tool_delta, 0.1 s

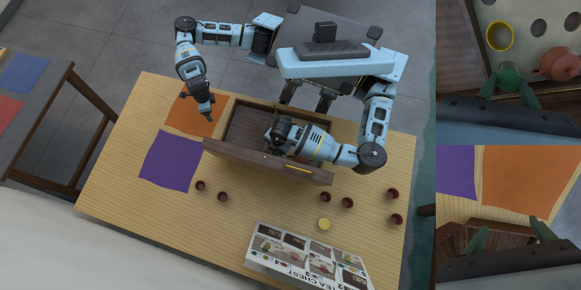R -163 1086 583, 9 100 1, -10 0 100, 87. L 125 1147 404, -1 100 0, 75 1 -67, 47. Base. Camera 1222, -11 93 35, 99 11 0

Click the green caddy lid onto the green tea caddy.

R500500500 L500500504500500500490 B500500500
